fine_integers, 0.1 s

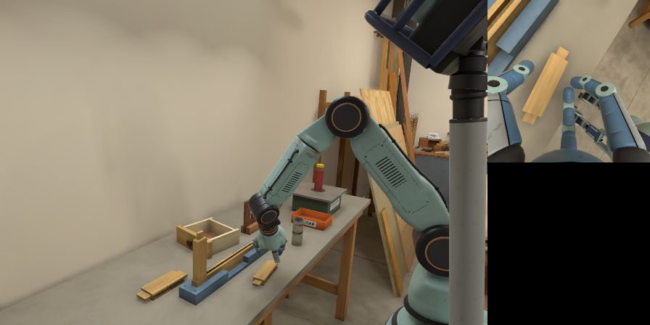R 439 -52 79, 8 -54 -84, -99 -15 0, 42, tips 0 -63 147, 10 6 147, -10 6 147. Base. Camera -29 868 617, 54 -81 -21, -83 -56 3
43855,-5174,7940,20460,-17619,6074,4190,0,-6339,14654,1006,607,14659,-1015,585,14680,0,0,0

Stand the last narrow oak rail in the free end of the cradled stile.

43899,-4766,5440,20374,-17689,6048,4224,0,-6326,14656,1008,613,14656,-1018,591,14676,2,-17,0
